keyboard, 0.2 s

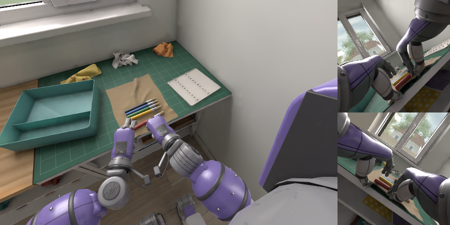R -71 475 239, -29 85 44, -47 -53 71, 0, tips 15 43 125, 25 47 124, 6 50 127, -10 43 55. L -138 463 222, -4 71 70, 4 70 -71, 48, tips 15 -12 124, 23 -76 125, 6 -74 125, -10 -41 66. Base. Head -23 56. Camera 498, 0 83 55, 100 0 0

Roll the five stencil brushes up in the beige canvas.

L> f2 s2 x4 index 0 4 0 middle 0 3 0
